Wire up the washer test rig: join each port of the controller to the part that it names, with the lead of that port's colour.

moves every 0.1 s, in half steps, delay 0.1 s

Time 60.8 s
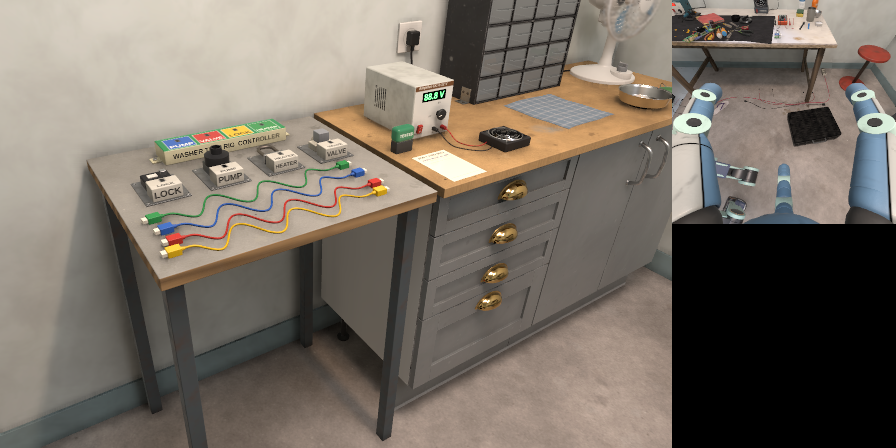C531 R648577294425547454474543587142t500418647i571541647m429541647e704488260

hold
B501500500
B505501501
B509502501
B514504502
B519505503
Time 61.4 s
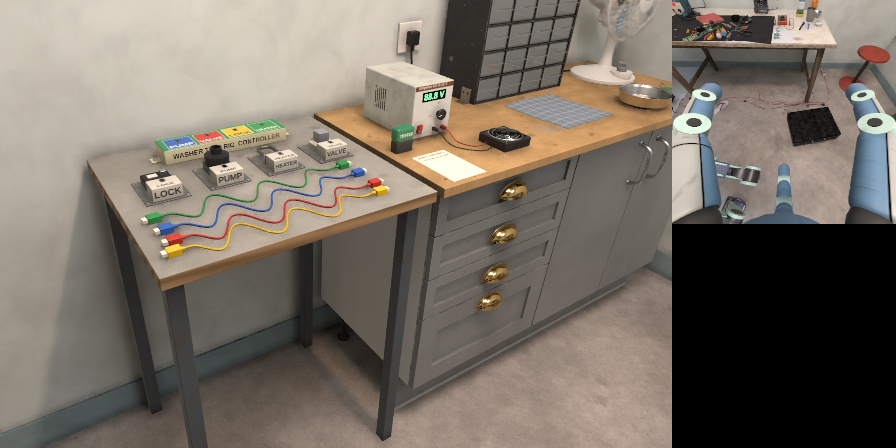C531 R647577295425547454473542587142t500418647i571541647m429541647e703488262

B524506503
B528507504
B532508505
B537509505
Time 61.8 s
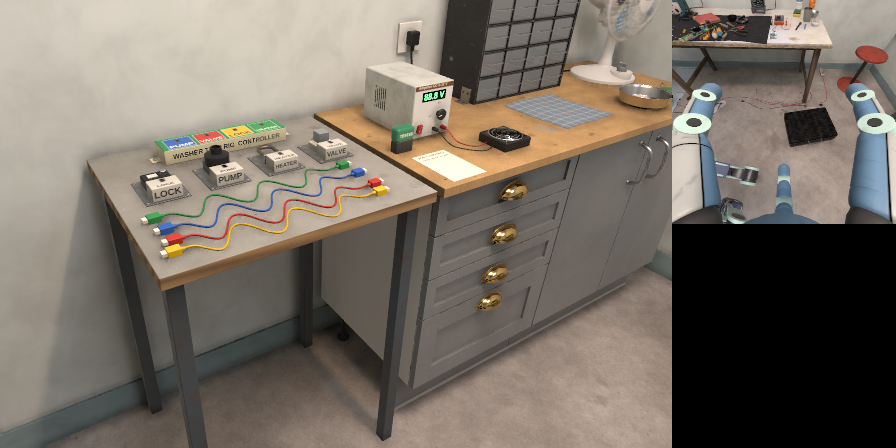C531 R641577303425547453473542586142t500418647i571541647m429541647e697488270

B540510505
B545511506
B548512507
B551513508
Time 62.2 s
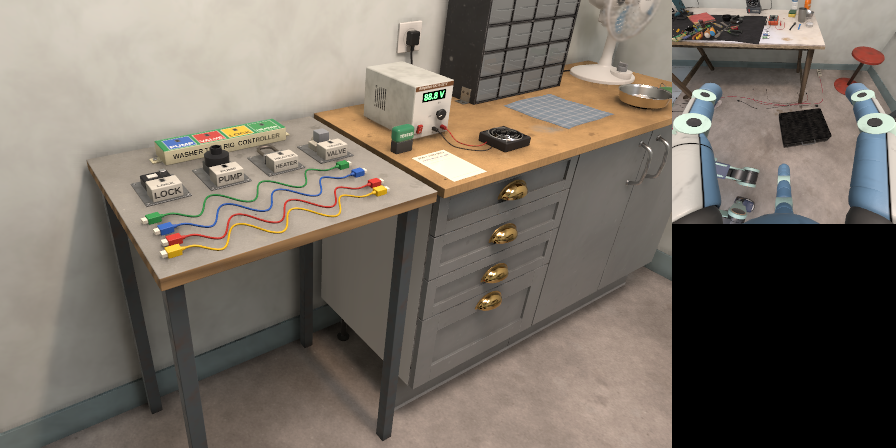C531 R632577314426547452471542586142t500418647i571541647m429541647e687488285

B554514508
B558514508
B561515508
B563516509
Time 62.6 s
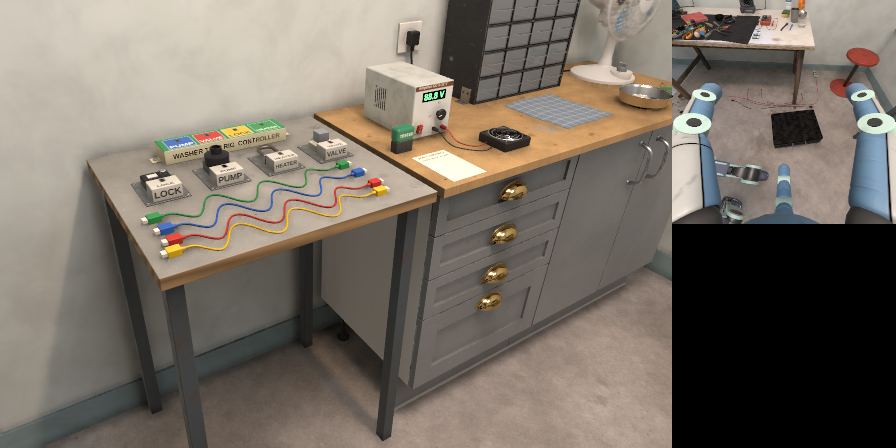C531 R615577335427547450469542585142t500418647i571541647m429541647e672488304

B565517509
B568517510
B568517510
B570518510
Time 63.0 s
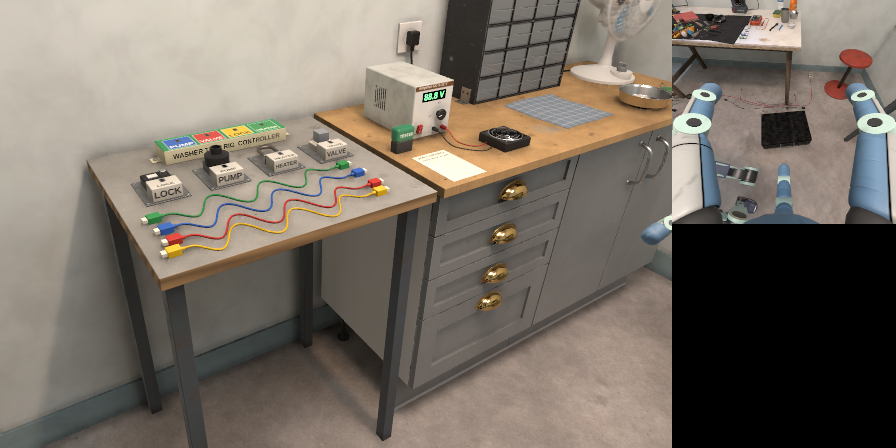C531 R595577357429547448467543584142t500418647i571541647m429541647e654488327

B570518510
B571518510
B573518510
B574519510
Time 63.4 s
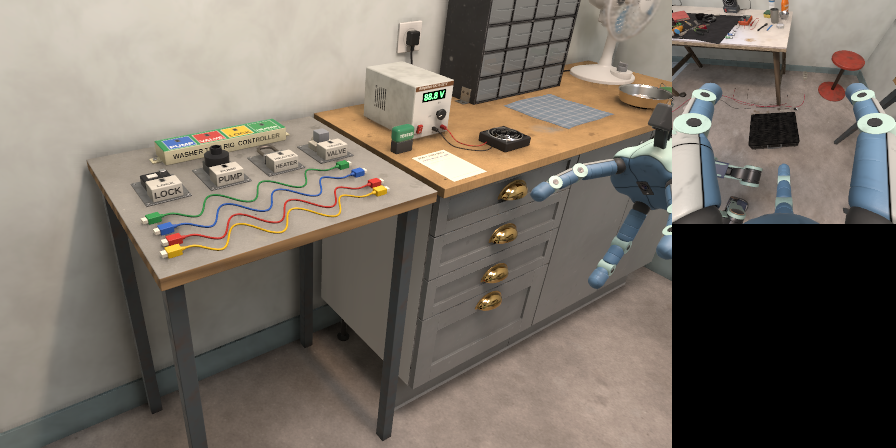C531 R574577379430547446464542583142t500418647i571541647m429541647e633488352

B573519510
B572518510
B571518510
B571518510
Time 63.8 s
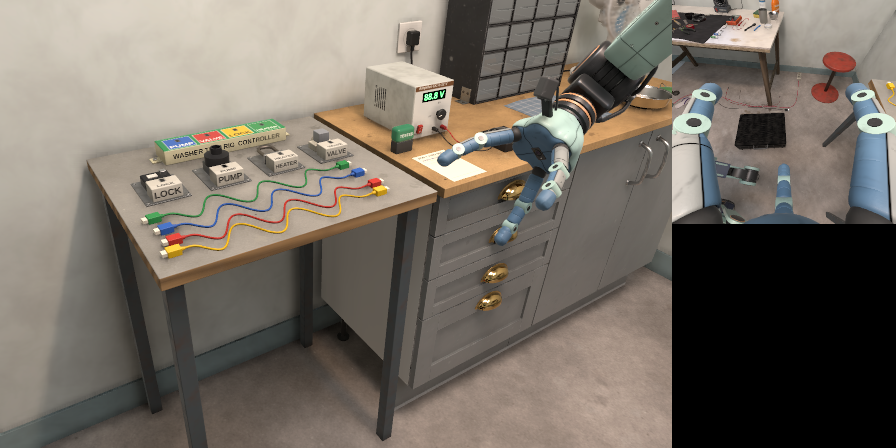C531 R551577402432547444462543582142t500418647i571541647m429541647e611488377

B569517510
B568517510
B565517509
B563516509
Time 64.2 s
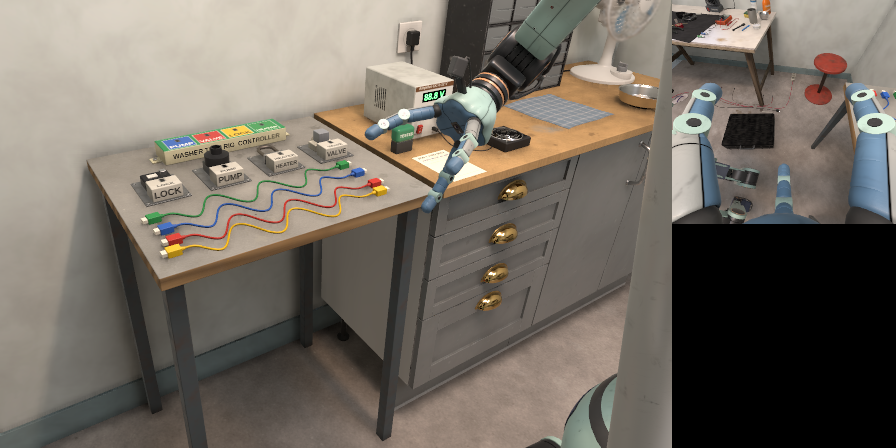C531 R529577423434547442459543581142t500418647i571541647m429541647e590488400

B561515509
B558515508
B555514508
B551513507
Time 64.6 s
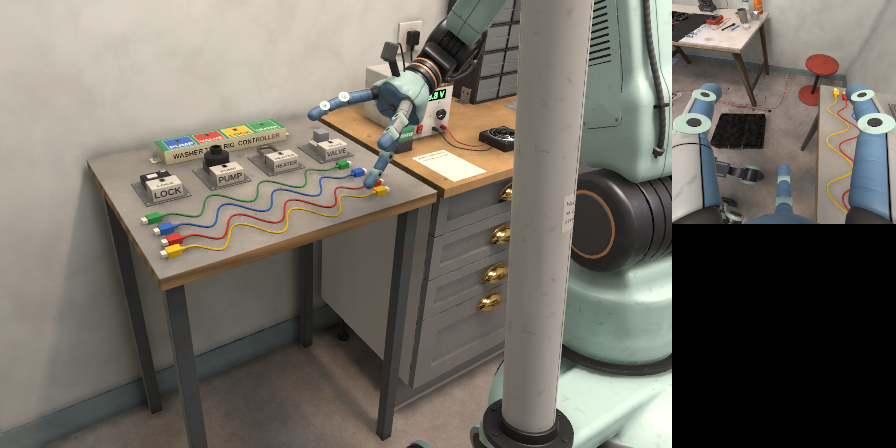C531 R508577442435547440457543580142t500418647i571541647m429541647e570488420

B548512507
B546511506
B542510506
B537509505
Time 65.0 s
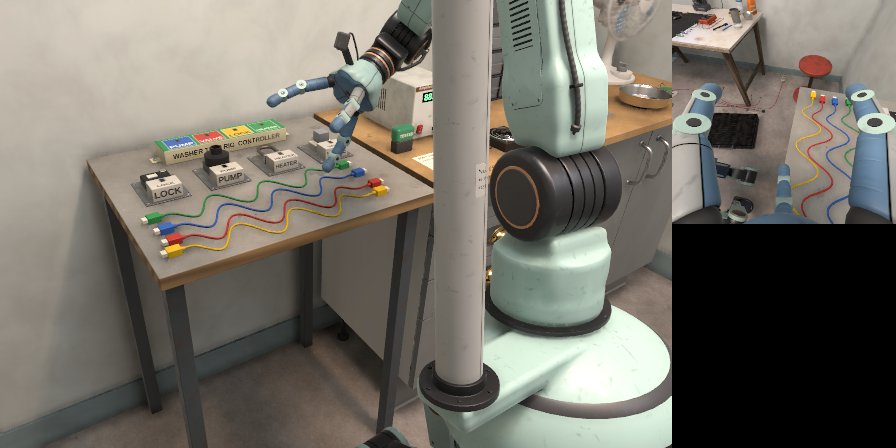C531 R492577456437547439455542579142t500418647i571541647m429541647e554488435

B533508505
B528507504
B524506504
B520505503
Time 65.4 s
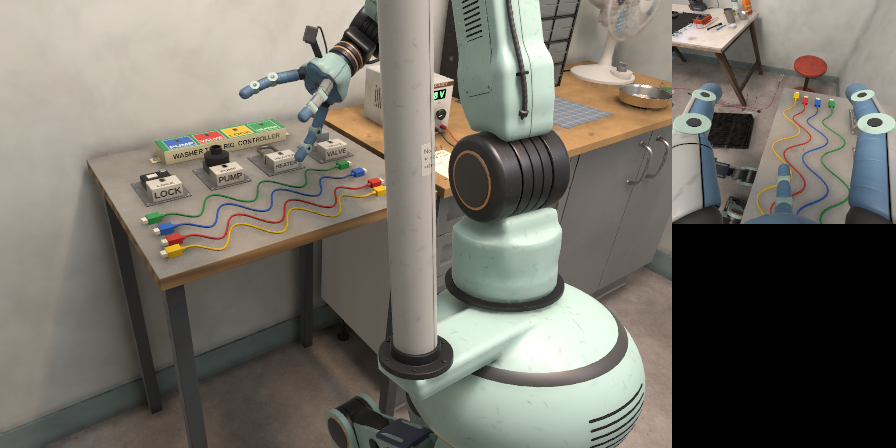C531 R480577465438547438454543578142t500418647i571541647m429541647e543488445

B516504502
B511503501
B505502501
hold
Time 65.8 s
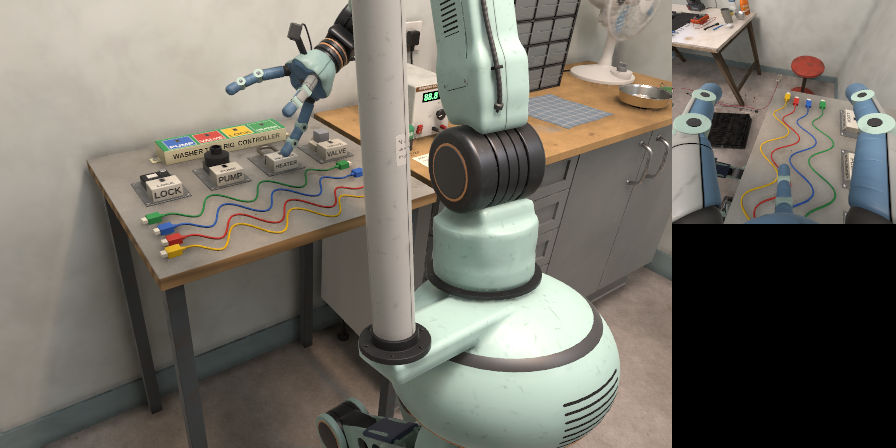C531 R475577470438547437454543578142t500418647i571541647m429541647e537488450

hold
hold
hold
hold
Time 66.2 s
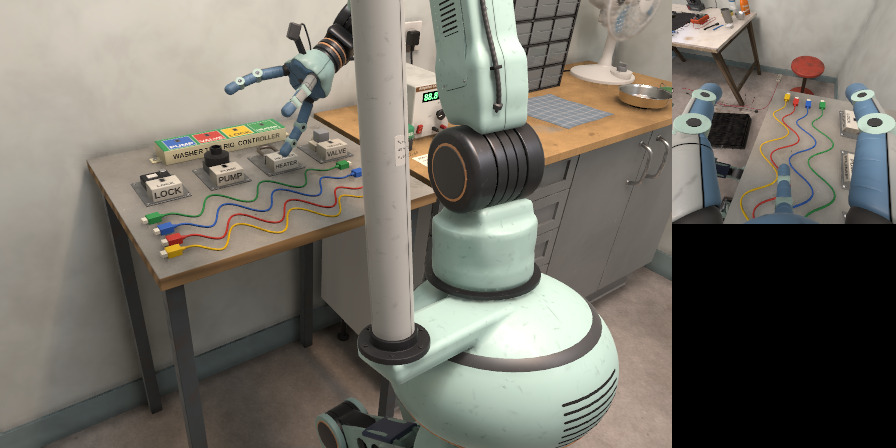C531 R475577469438547437454542578142t500418647i571541647m429541647e537488450

hold
R492508500496506495500t500511500i491495500m509495500
R483514499490512488500t500512500i490494500m510494500
R477518498487516483500t500511500i490495500m510495500
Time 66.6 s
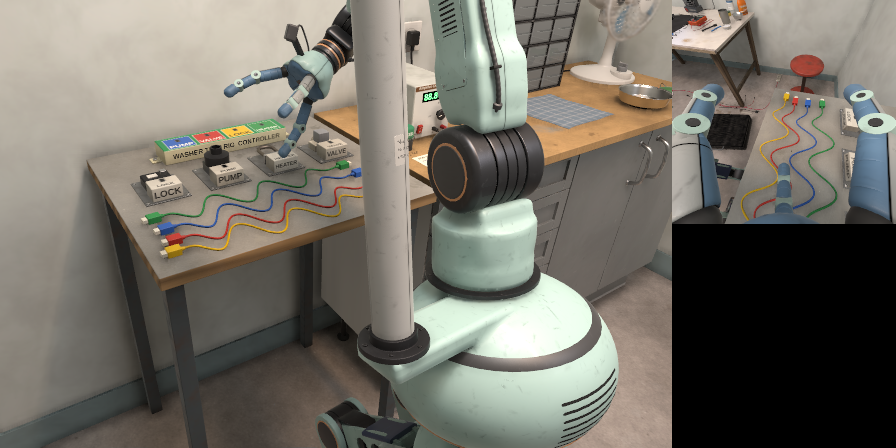C531 R473578469438548438457545578137t500424647i566538647m434538647e537488450

R475520499487516483500t500507499i491495499m509495499
R475522499486518481500t500506500i491495500m509495500
R475522499486518481500t500505500i491494500m509494500
R475522499485518483500t500506500i490494500m510494500
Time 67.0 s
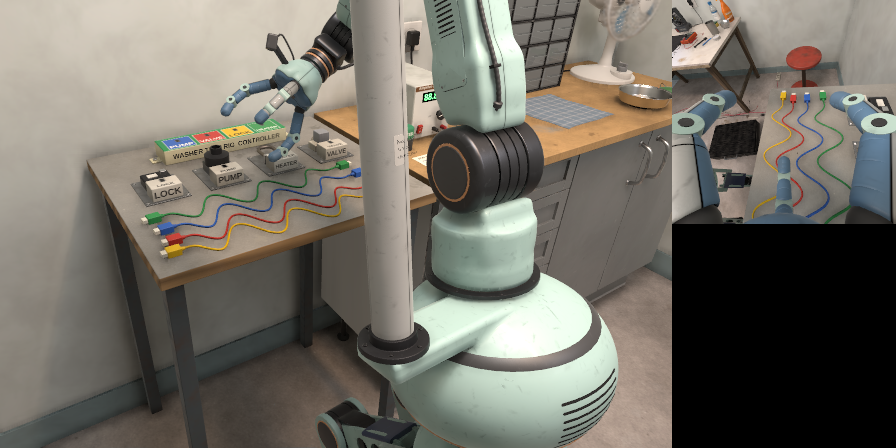C531 R468583469437550441474558577112t500434647i554532647m446532647e535489452

R475522499485518483500t500507500i490494500m510494500
R475522499486520481500t500508500i490494500m510494500
R475520499486518481500t500508500i490494500m510494500
R475520499487518483500t500508500i490494500m510494500
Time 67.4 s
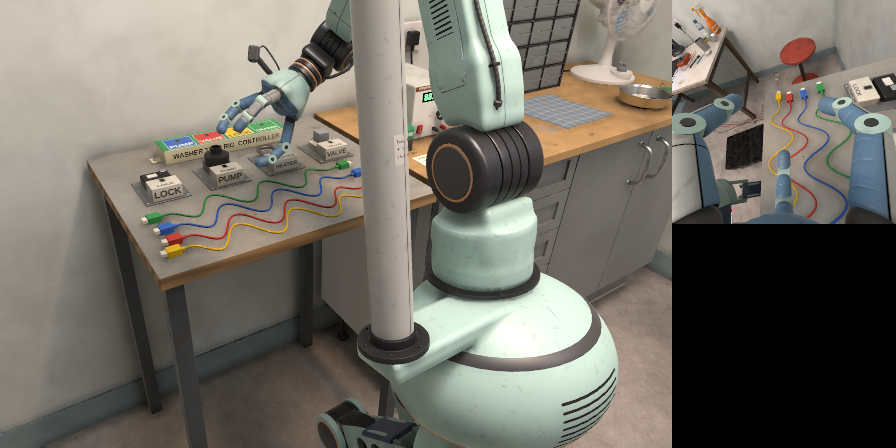C531 R462588469436552444493569572089t500443647i543525647m457525647e532490454

R475522499487520483500t500508500i490494500m510494500
R475522499485520483500t500508500i489494500m511494500
R475520499485520483500t500511500i489494500m511494500
R475520499487518483500t500512500i489494500m511494500
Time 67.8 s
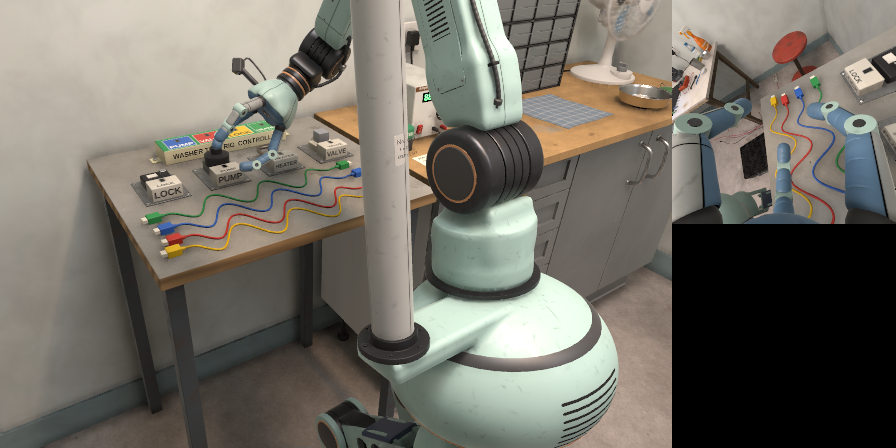C531 R457592469435554447512576564064t500452647i531518647m469518647e529492455

R475520499487518483500t500512500i489494500m511494500
R475520499485520483500t500512500i495497500m505497500
R477520498486520485500t500513500i495497500m505497500
R477520498487520485500t500513500i496498500m504498500
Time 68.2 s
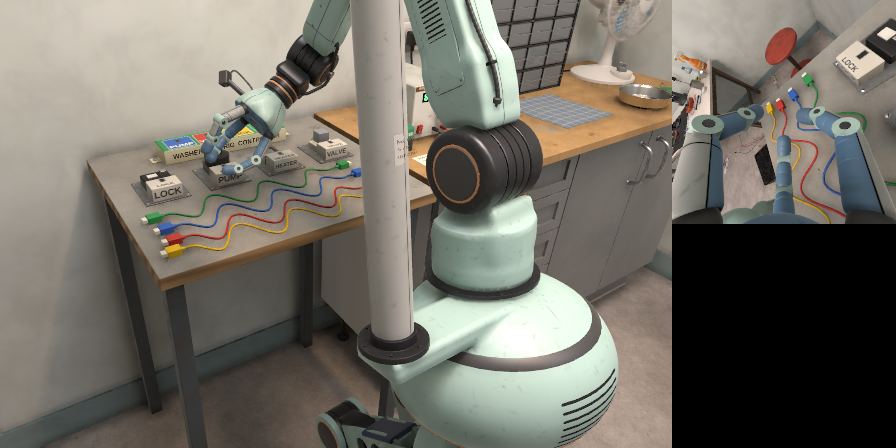C531 R451597469435557450530580552039t500467647i521512647m479512647e526493457

R474522497487518483500t500502499i496498499m504498499
R475526491487516485500t500505498i490494496m510494496
R475530486489516489500t500503499i496498498m504498498
R480534479493512491500t500510498i491495496m509495496
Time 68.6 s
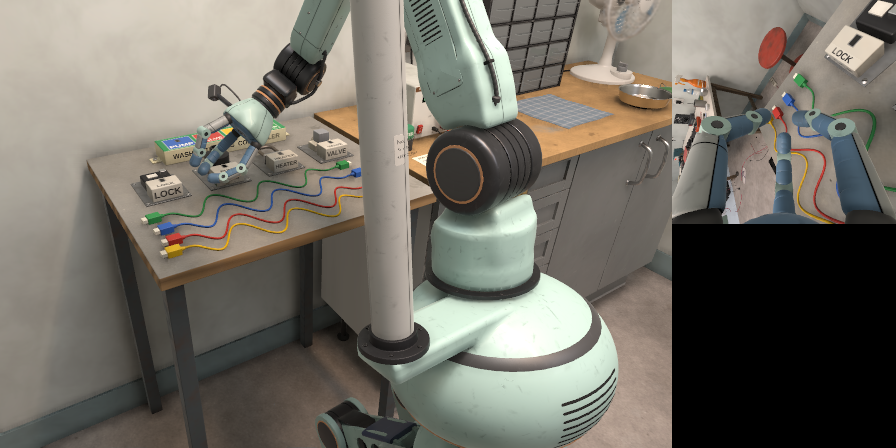C531 R446602467435560453545580539023t500475646i515509645m485509645e523495458

R484532473496506495500t500513495i488493493m512493493
R487528475t500499500i502501501m498501501
R490526478t500496503i509505504m491505504
R494518485t500494504
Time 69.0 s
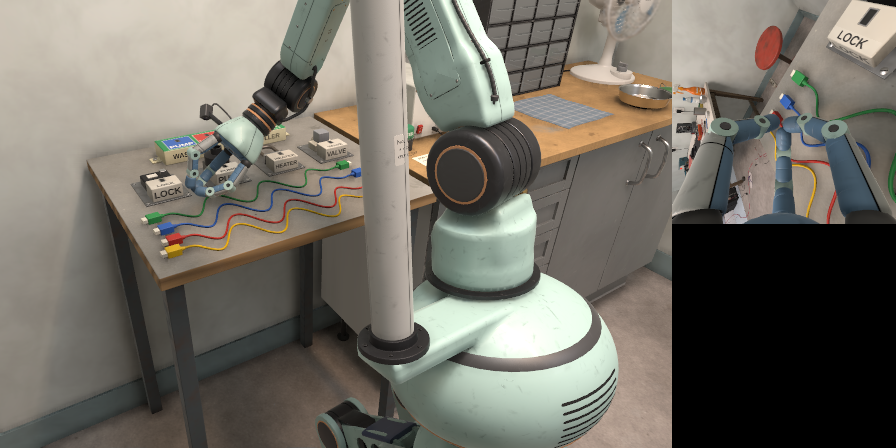C531 R442609462435560454549580535009t500484644i509505642m491505642e518498459

R497510490
R499504496
hold
R500500500
hold
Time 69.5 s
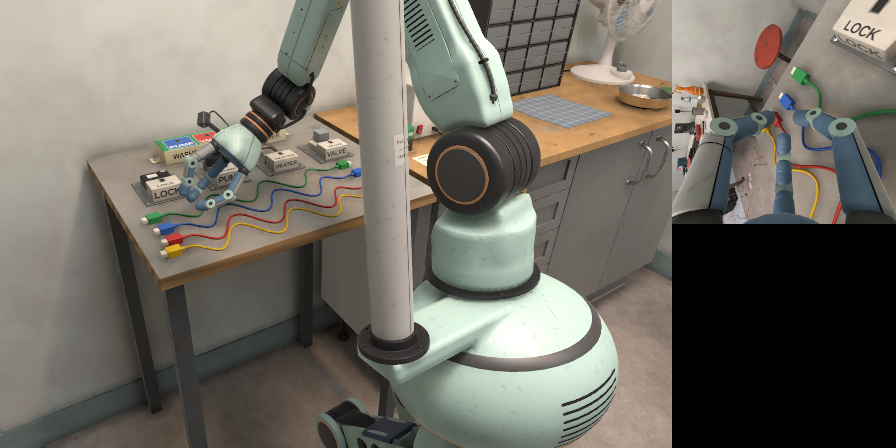C531 R441611460435560454549580535025t500480647i518510646m482510646e516499460

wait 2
R488508493
R475518484
R463530477
R458536474500498500500
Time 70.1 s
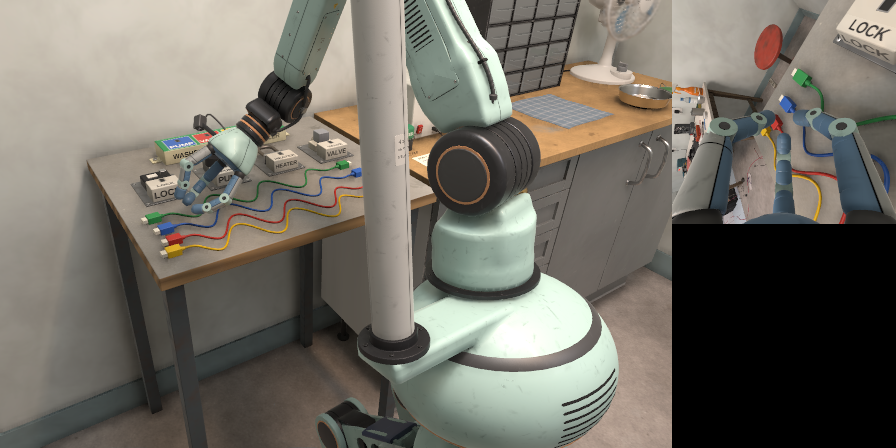C531 R439613459435560454549580535025t500480647i518510646m482510646e514500460

R464530477
R474522482
R487516491
R497512497
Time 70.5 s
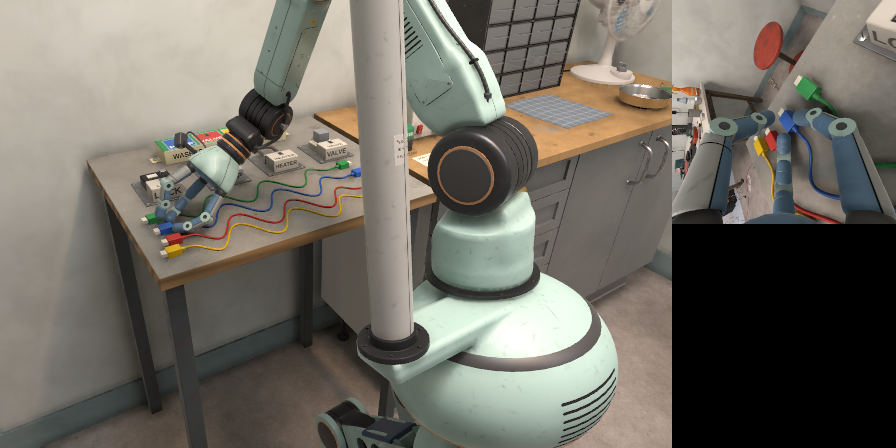C531 R431619454436561453549580535025t500480647i518510646m482510646e507505461

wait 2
Rm500502501
Ri500503501
Rt500505500i495500501m505499501
Ri491497501
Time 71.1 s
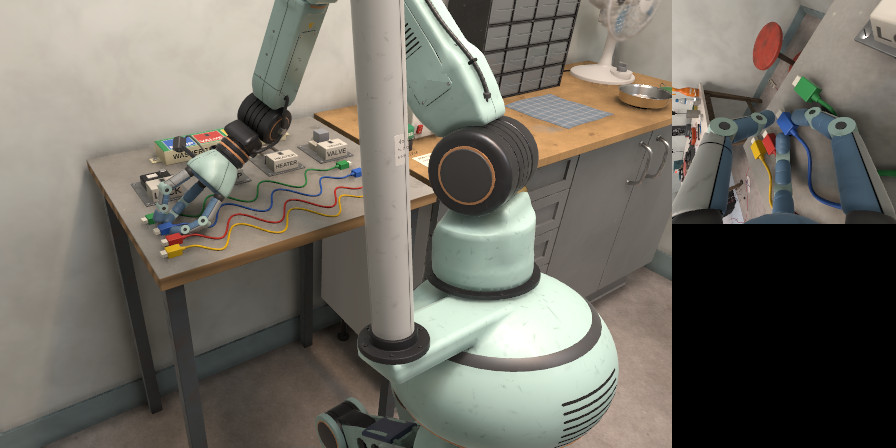C531 R431621454435560454549580535024t500480647i518508646m483508646e506506461

Rt500505500i495499500m505499500
Rt500505500i499502500m501501500
Rt500505500
R500502500t500503498i491497497m508498497
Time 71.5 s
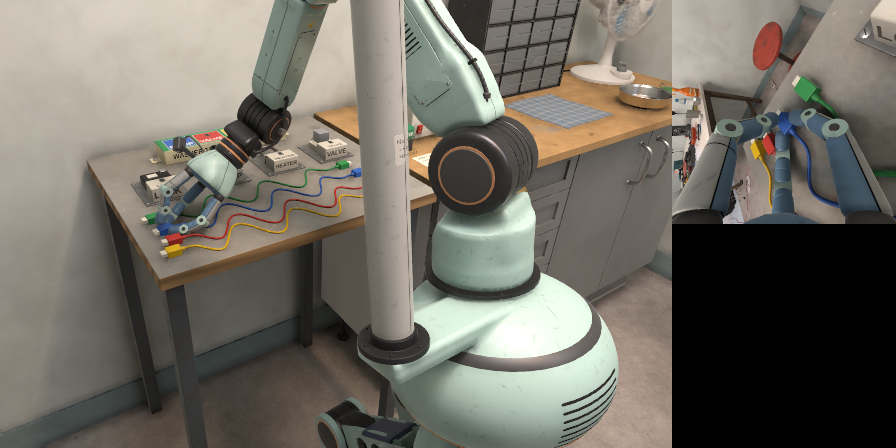C531 R431621454435560454549580535016t500485647i515506648m484507647e506506461

Rt500506496i484493493m514494493
Rt500510493i478490488m521490488
Rt500510494i478490487m521491488
hold
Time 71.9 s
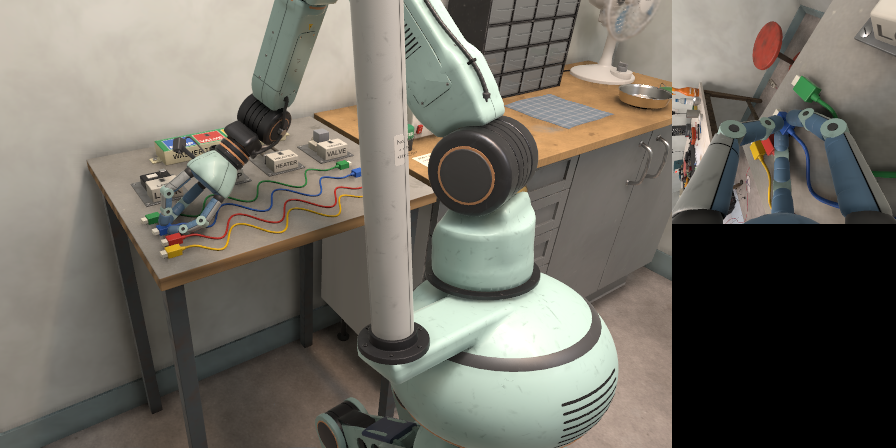C531 R431621454435560453549580535009t500492643i514503646m485504646e506506462

Rt500506497m521493488
Rt500505497i478494487
Rm522494488
hold
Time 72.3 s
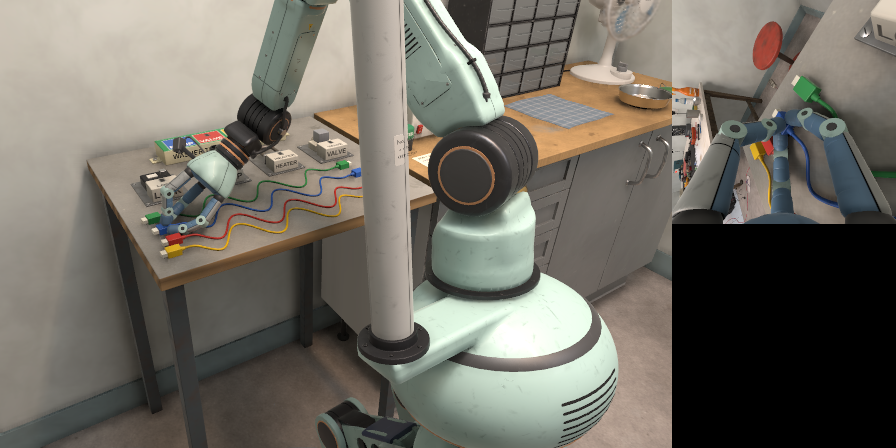C531 R431621454435560453549580535008t500493643i513502646m485503646e506506462

Ri478494488
hold
R500498500
R500484500
R501468502
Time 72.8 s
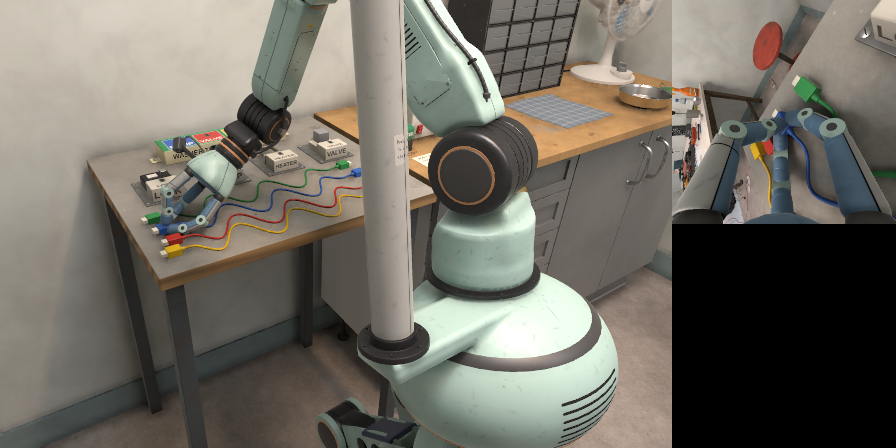C531 R431620454435560453549580535007t500493642i513502646m485503646e506506461

R504448507507500490500t500505498
R509432516514502477500
R513426525524502466500
R515434533528502459500i477495487
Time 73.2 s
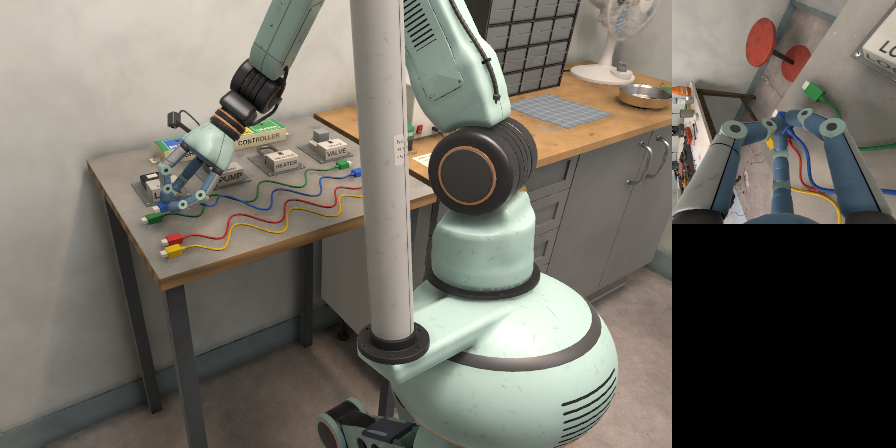C531 R432609456442570458558571540008t500493643i513502646m485503646e513498455

R514448542531502456500
R516466543533502455500m523495488
R516478543533504455500
R518486543533504455500
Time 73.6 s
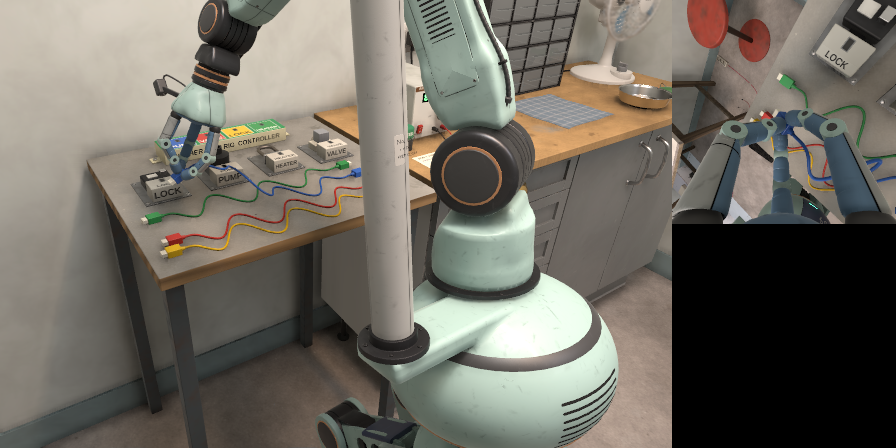C531 R437599465468592478576539552007t500494643i513503646m485504646e521491447

R519492545535504453500
R519498547535502453500
R519500547533502454500
R521502544533504454500
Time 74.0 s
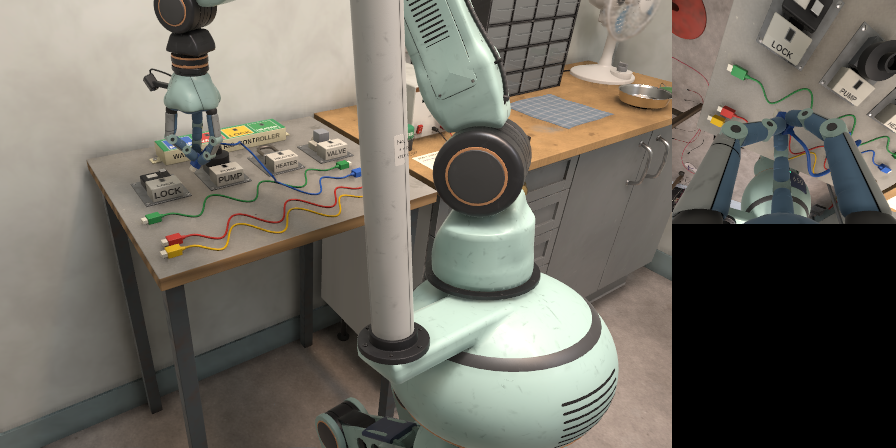C531 R441597474496600500583504555007t500494643i513503646m485504646e515494446

R521506544535504453500
R521508546533502454500i477495487
R522510550533502454500
R519514555531502456500
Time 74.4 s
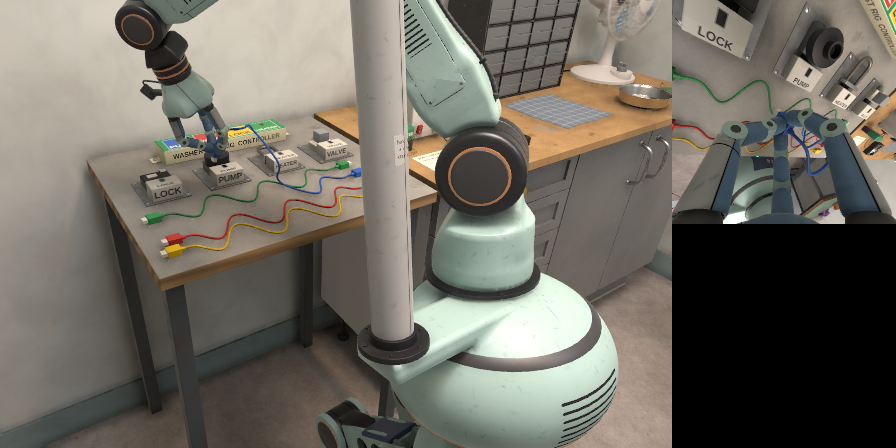C531 R447598486532591525578459548007t500494643i513503646m485504646e503501447

R503522562522502467500
R485530564511502480500m523495487
R480532549506500490500t500504498
R487528528
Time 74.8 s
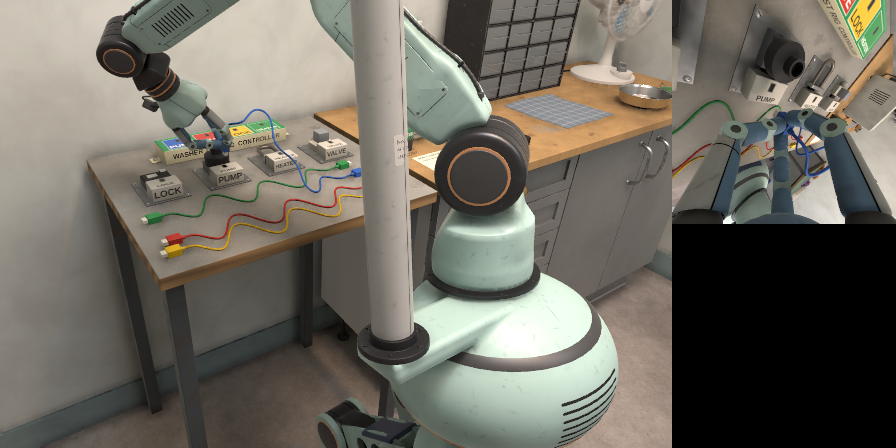C531 R447602500550579536569439539007t500494643i513503646m485504646e491513451

R494520510
R499512502i476496487m524496487
R500508500
hold
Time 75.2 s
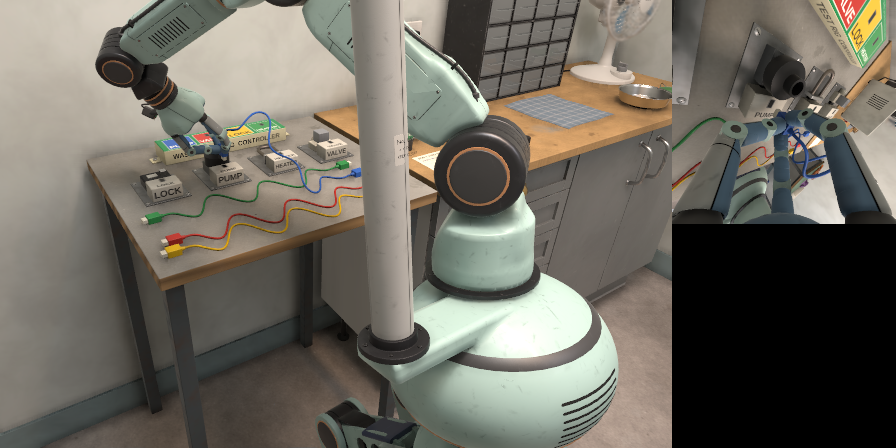C531 R446606502550578537568438539007t500494643i513503646m485504646e487518453

Rt500503498
hold
hold
R500504500503500503500
R502510499506500507500
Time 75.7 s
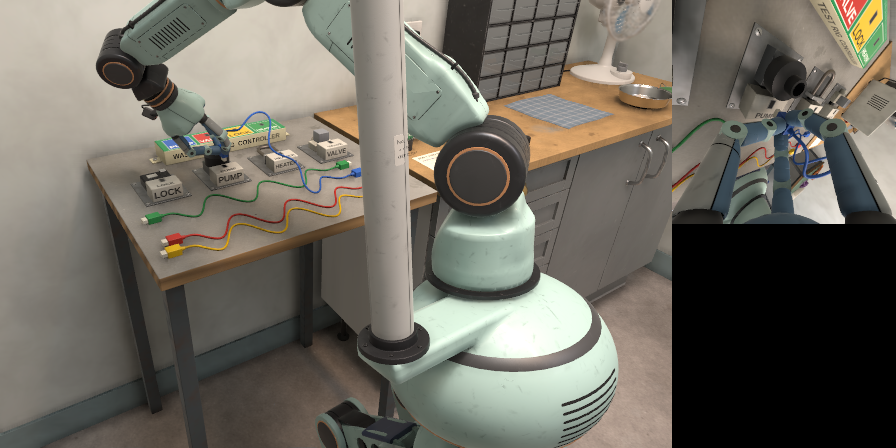C531 R446606502550578537568438539007t500494643i513503646m485504646e487518453

R504516499506500507500
R502518499504502505500
R500516500
R500514500
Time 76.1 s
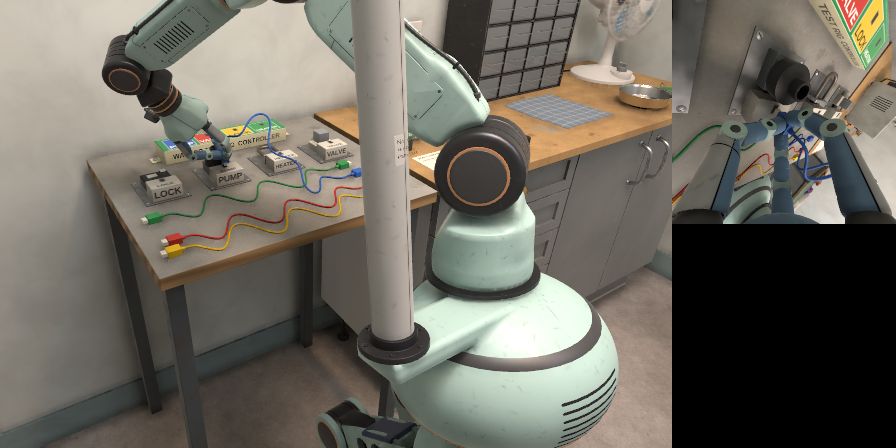C531 R446609502547579540571439536007t500494643i513503646m485504646e488517452

R500510500t500502499
R500510500
R501514502
R501516502500500500500i475495486
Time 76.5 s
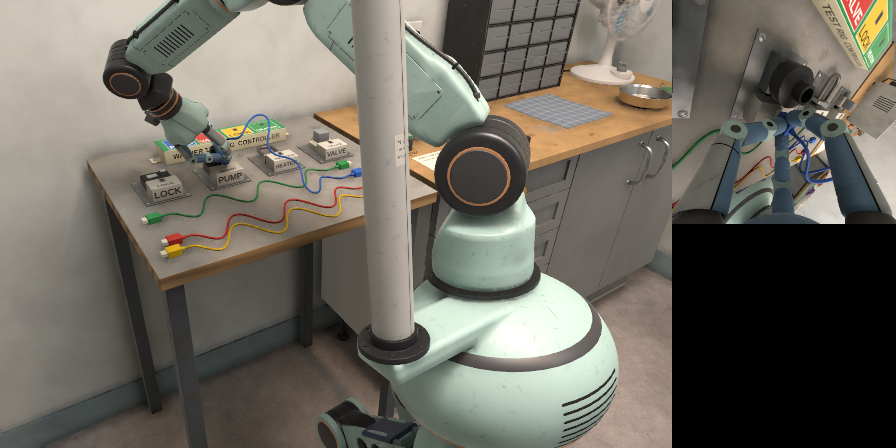C531 R446610502547579540571440536007t500494642i514504647m486505646e487517453

hold
R502512499
hold
hold
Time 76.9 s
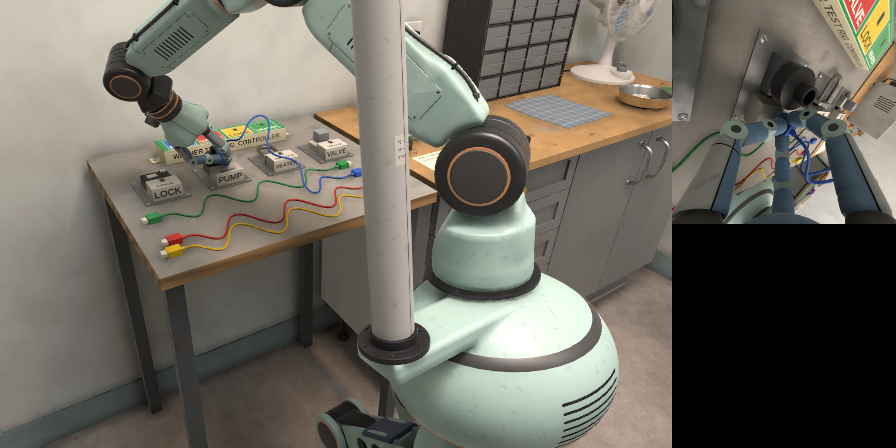C531 R446611502547579540571439536007t500495642i514505646m486506646e487518453

hold
Rt500500501
Rt500502499i471491482m528492483
R501514502t500507496i467488476m532489477
R501518502i466487476m533489477
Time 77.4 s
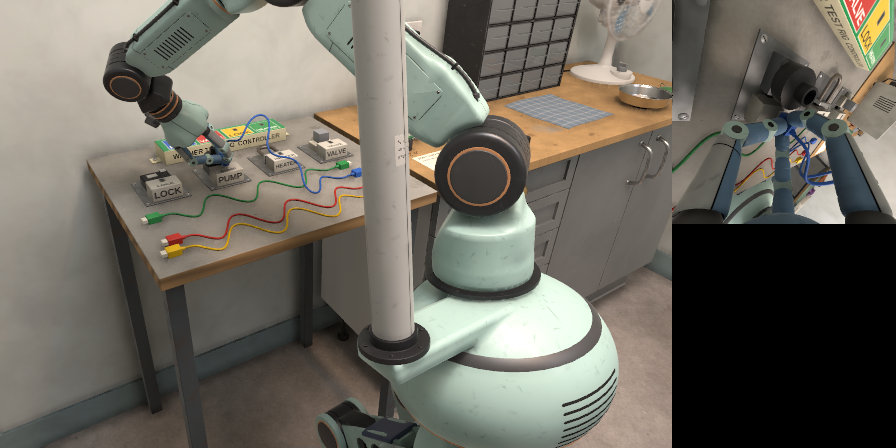C531 R446611502547579540571439536007t500495642i513505646m486506646e487518453

R502520501i467488477
R502524501t500510493i470485479m529486480
R503526503
R503526503
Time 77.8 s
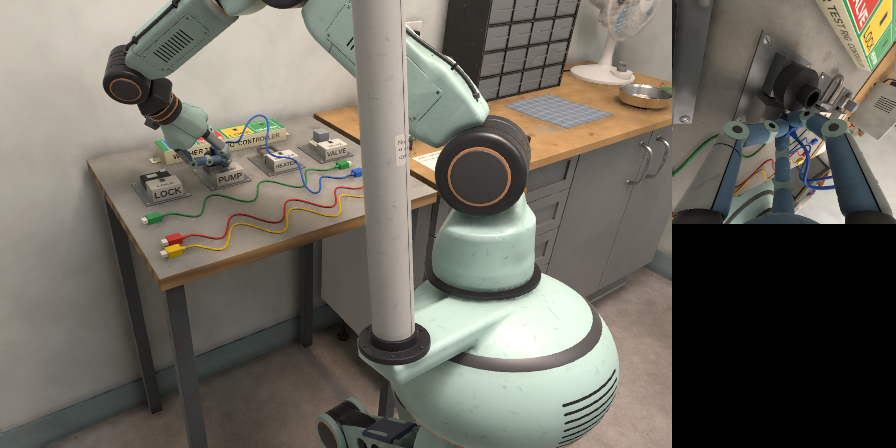C531 R445612502547579541571439535004t500498640i513505646m486505646e487518453

hold
R505522503
Rt500505497
hold
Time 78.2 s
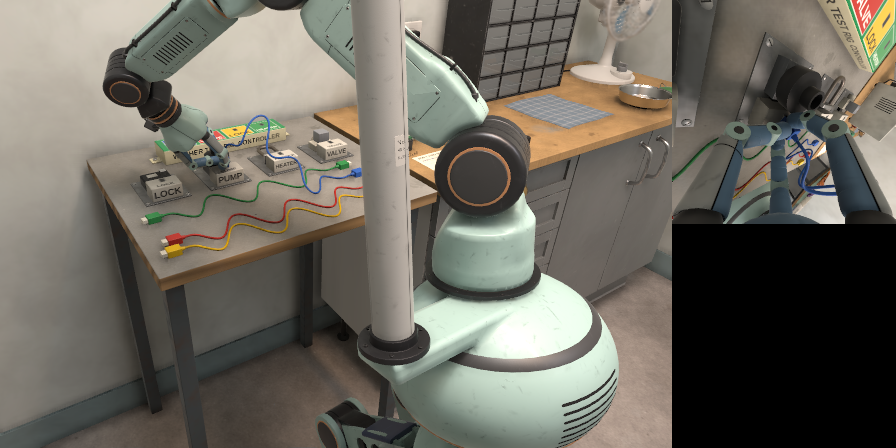C531 R445613502547578541571439535003t500501638i512506645m486498644e486519453

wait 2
R505514505i472485480m527492482
R505508505t500499501i479489487m521495488
R505504505t500488506i493497496m508503497
R505500505t500481508i504503501m497509502
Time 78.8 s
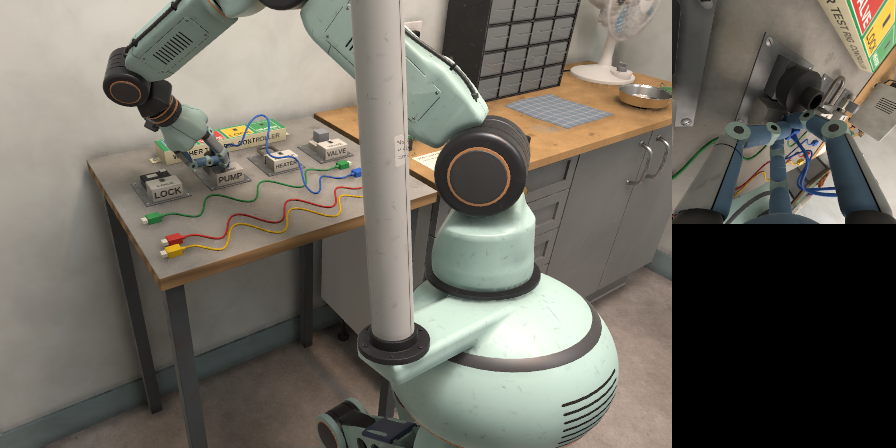C531 R445613502547579540571439536002t500500638i512505645m486497644e486519453

R503496503495500497500t500480508i506505502m495512503
R503490503492500494500t500488504i506506502m495514503
R501486504490500493500t500493503i505505502m495513503
R501486502490500493500t500495502i502502501m499509501
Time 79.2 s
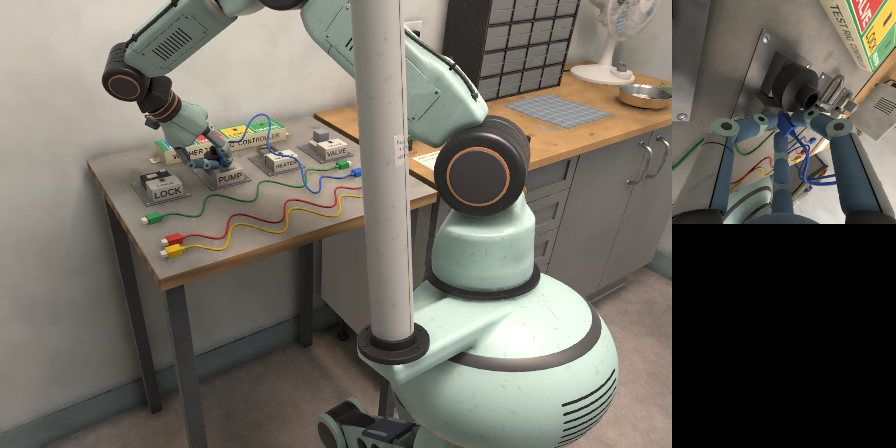C531 R446612502548579538570439538020t500483646i516509646m482505646e486519453

R501488502492500494500t500499500i500499500m501502500
R501492502495500495500m502499500
Rt500501499m502497499
Rt500501500
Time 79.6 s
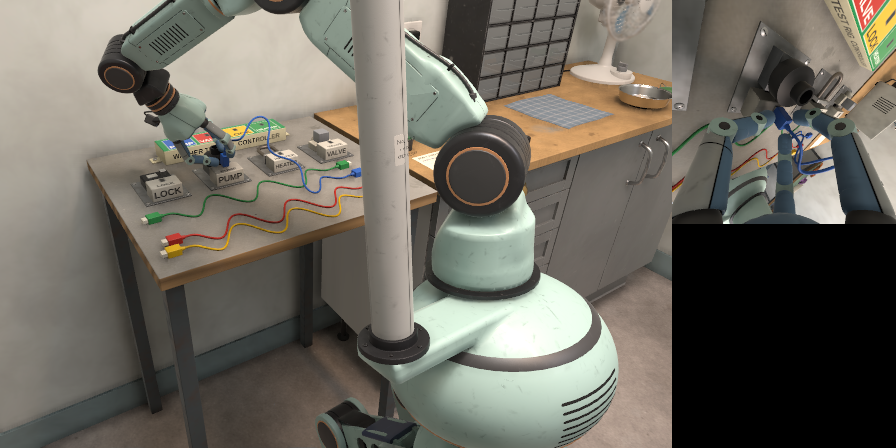C531 R446609503552579533567438542025t500480647i518510647m482511647e486520454

hold
hold
R498496501498498501500t500505500i495498500m504497500
R498494501
Rt500505500i495497500
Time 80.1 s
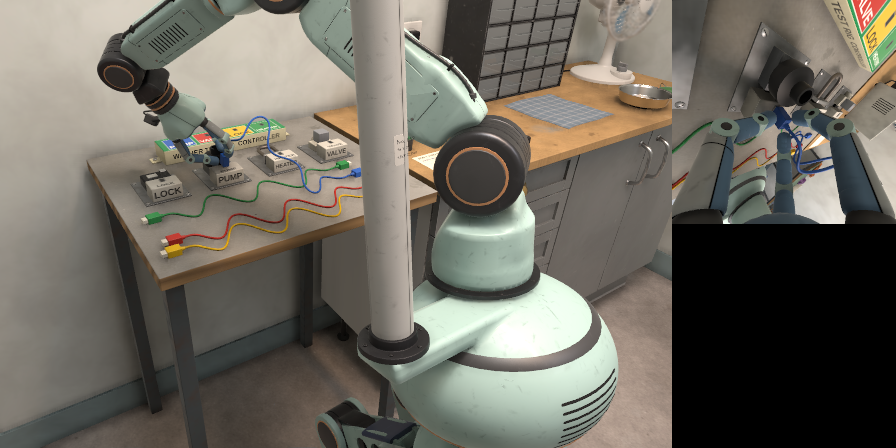C531 R446609503552579533566439543020t500483647i516509647m484509646e486520454

R500498500t500505500i495497500m504498500
Rt500501499i497498498m502499499
Rt500506497i491495495m508496496
R500504500t500503499i496498498m503498498
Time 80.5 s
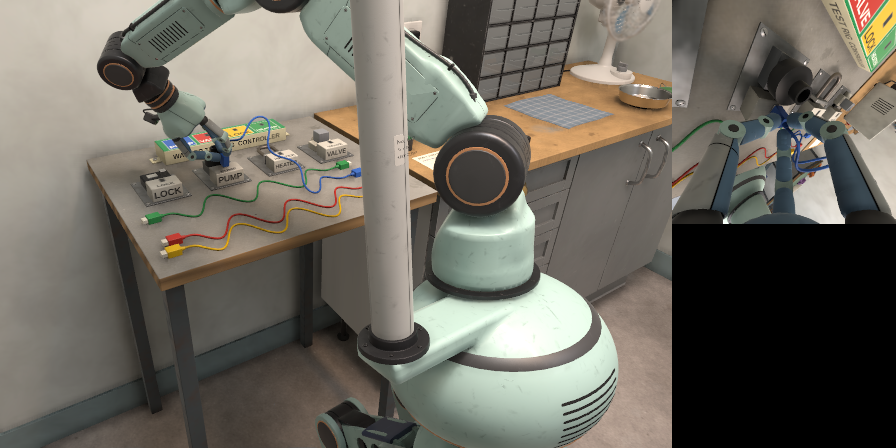C531 R446608503552579533566439543010t500487646i510506646m488507646e486520454

R500508500t500508497i491495495m509495495
R500514500t500503499i495497498m505497498
R500516500
R500520500
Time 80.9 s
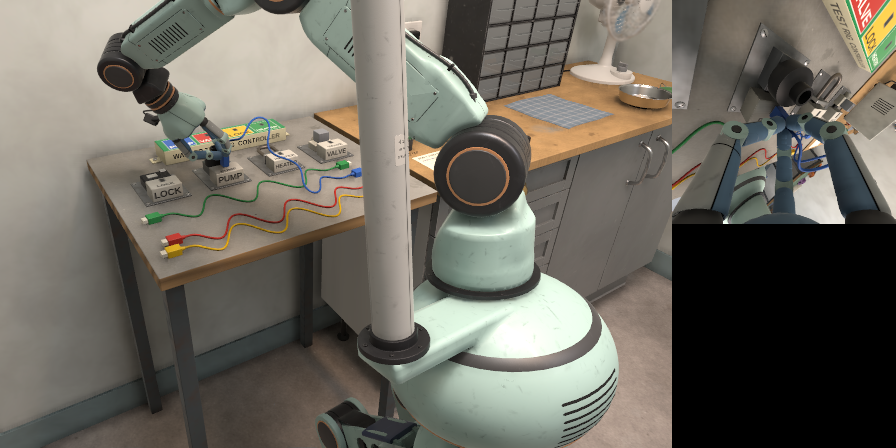C531 R446609503552579533566439543004t500493644i509506646m489507645e486520454

R500522500
R502524499
R502526501
hold
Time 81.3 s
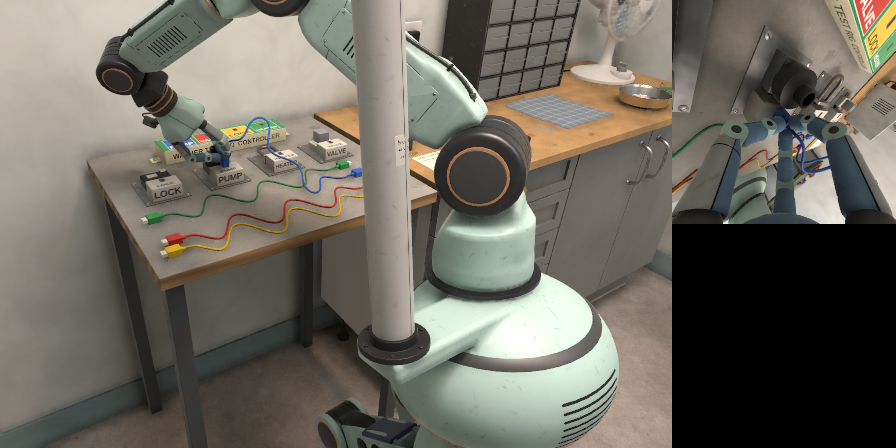C531 R445610502552579534566438542008t500493644i510510646m488509646e485521454

R505524503
hold
R499502502500500500500
hold
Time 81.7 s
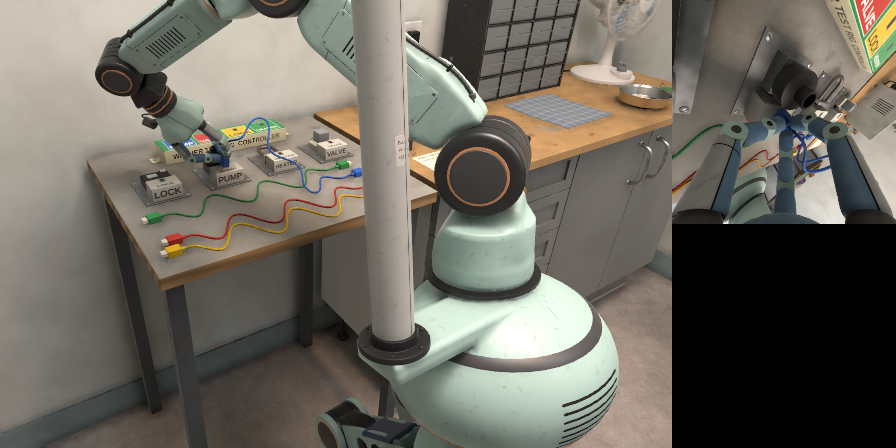C531 R445610502552578534566438542008t500493644i510510646m488510646e485522454

hold
hold
hold
R500510500
R500514500
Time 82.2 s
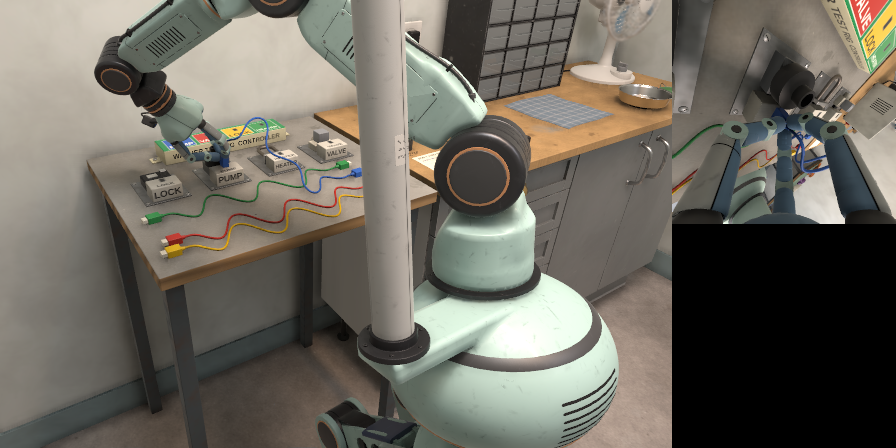C531 R445609503552578534566438542006t500493644i509507646m488508646e485522454

R500516500
R502518499
hold
hold
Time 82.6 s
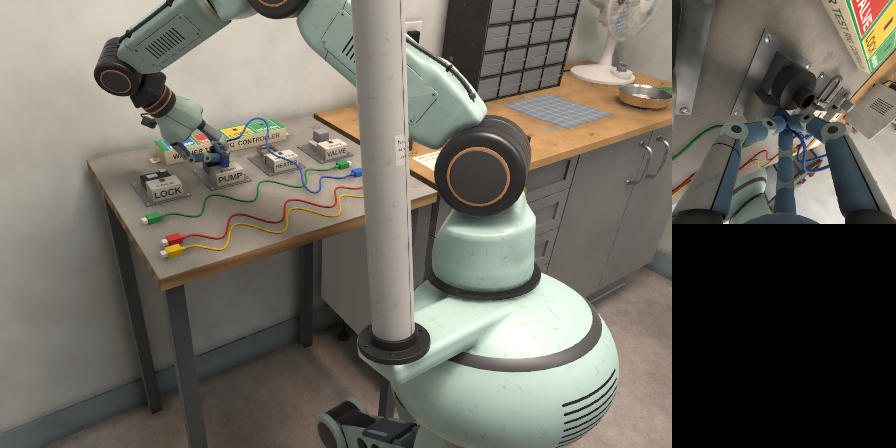C531 R445610502552578534566437542007t500493644i510508646m488509646e484522454

R502512501
R502506501t500496501i497495497m503495497
R502502501t500491502i503499499m498498499
R500496500t500487502i507502500m494501500
R495484497t500490502i508503501m494502501
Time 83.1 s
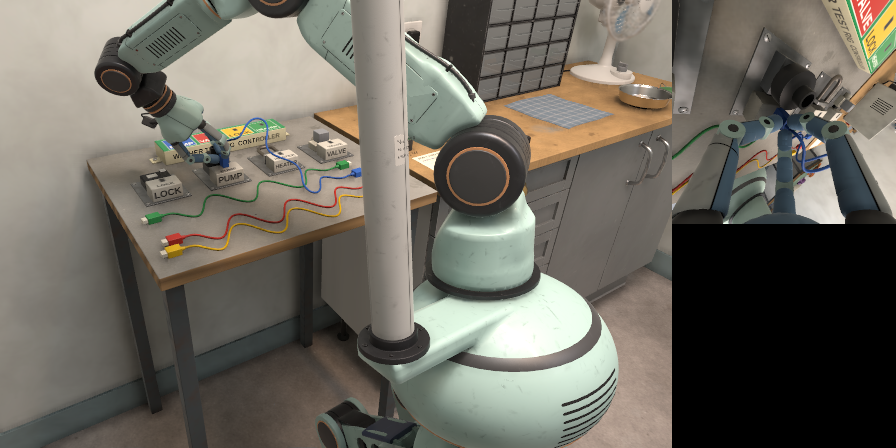C531 R445610503552578534566438542010t500488645i511507645m488508645e485522454

R492466494
R496442493500494508500
R505428495499482511500
R522440496489462497500
